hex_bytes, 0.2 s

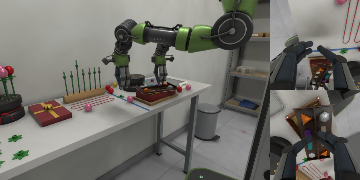R 135 239 904, 3 100 -7, 34 -8 -94, 14, tips 0 -16 145, 12 15 146, -12 15 146. L -60 212 722, 2 100 -3, -50 4 87, 11, tips 0 15 145, 12 -13 146, -12 -14 147. Base. Camera 334, 0 31 95, 100 1 0

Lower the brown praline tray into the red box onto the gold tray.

774824868800800800ECD8008078028007FC7F88007FC7F8805802803800800800E8C800800800800800800800800800800800800
